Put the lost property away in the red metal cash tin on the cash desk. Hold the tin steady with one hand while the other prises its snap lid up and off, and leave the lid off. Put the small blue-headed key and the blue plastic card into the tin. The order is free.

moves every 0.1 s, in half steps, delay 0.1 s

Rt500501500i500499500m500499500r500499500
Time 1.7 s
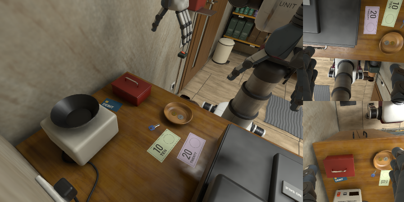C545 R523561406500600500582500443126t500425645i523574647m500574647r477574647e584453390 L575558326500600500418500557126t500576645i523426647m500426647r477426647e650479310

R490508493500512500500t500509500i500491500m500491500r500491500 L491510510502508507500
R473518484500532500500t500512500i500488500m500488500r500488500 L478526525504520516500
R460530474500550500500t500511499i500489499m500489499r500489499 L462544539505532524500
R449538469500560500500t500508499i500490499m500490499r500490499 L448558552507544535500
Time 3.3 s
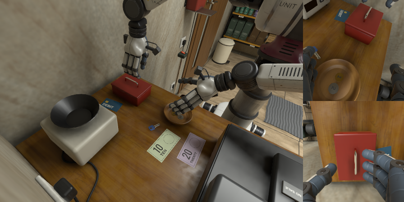C545 R492594386500600500445500417040t500464645i523521647m500521647r477521647e556493366 L533606367423557528529492595126t500576645i523426647m500426647r477426647e635539306

Rt500512500 L479536515490510522500
Rt500512500 L490516505497504512500
Rt500509498i500494499m500494499r500494499
Rt500502500i500499500m500499500r500499500
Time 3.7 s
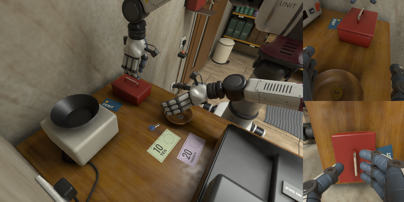C545 R492595386500600500444500417024t500477645i523518647m500518647r477518647e556493366 L530610369419550529534500594126t500576645i523426647m500426647r477426647e636550309

Rt500507498i500497499m500497499r500497499
Rt500502500i500502500m500502500r500502500 Li500499500r500499500
Li500492496r500492496
Rt500499501 Li500484492r500484492
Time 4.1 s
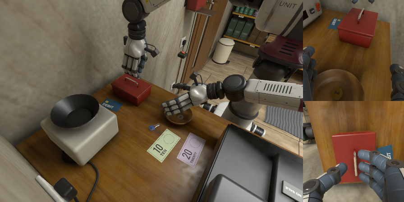C545 R492595386500600500444500417020t500480644i523518646m500518646r477518646e556493366 L530610369419550529534500594126t500576645i523424646m500426647r477424646e636550308

Li500481489r500481489
Li500485491r500485491
Li500487491r500487491
Li500490493r500490493
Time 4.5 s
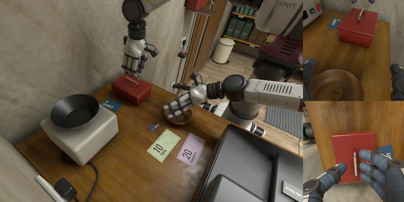C545 R492595386500600500444500417022t500479645i523518646m500518646r477518646e556493366 L530610369419550529534500594126t500576645i523404634m500426647r477404634e636550308

hold
hold
R490512505502502501500 Li500498498r500498498
R482526512
R477538516
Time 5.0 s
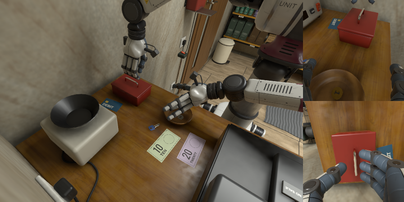C545 R491596387500600500443500418022t500479645i523518646m500518646r477518646e554495367 L530610369419550529534500594126t500576645i523399631m500426647r477399631e636550308

R474544518499502502500
R482542512
R492538506
R498532501
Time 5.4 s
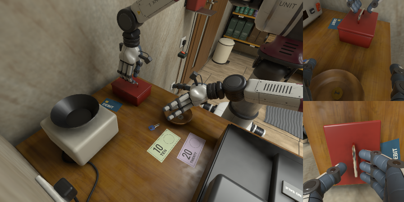C545 R487605390500600500443500418022t500479645i523518646m500518646r477518646e548501368 L530610369419550529534500594126t500576645i523399631m500426647r477399631e636550308

R500526500
R500514500
hold
hold
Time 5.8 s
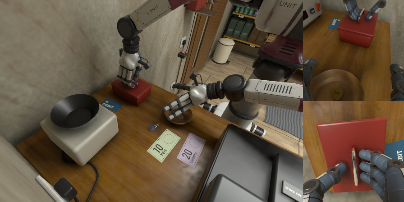C545 R487609390499600500443500418021t500479645i523518646m500518646r477518646e547503368 L530610369419550529534500594126t500576645i523399631m500426647r477399631e636550308

Rt500504500i500496500m500496500r500496500
hold
Rt500505500i500496500m500496500r500496500
Rt500505500i500496500m500496500r500496500
